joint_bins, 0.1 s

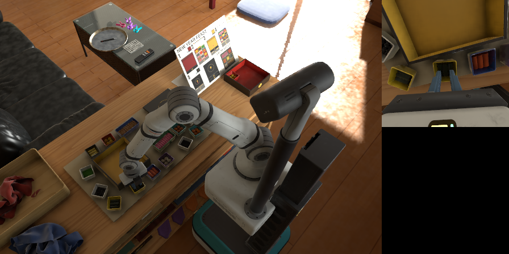R joints -52 41 108 0 30 60, 379 402 57, 0 0 -100, -14 -99 0, 20. Torso joints 494. Base. Camera -212 643 1308, 42 -41 -81, -70 -71 0

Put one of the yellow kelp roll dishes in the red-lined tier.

128 129 128 128 127 128 47 128 128 128 128
